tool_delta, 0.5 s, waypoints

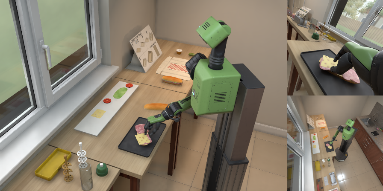R 59 1222 1444, -34 91 -22, -92 -38 -13, 10, tips 15 30 124, 15 66 126, 6 44 75, -10 40 66. Base. Camera 1281, 1 55 84, 100 -2 0

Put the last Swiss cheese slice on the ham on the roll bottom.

R505499478500513500499t500500500i500498499m500500499r500500499 B500500500
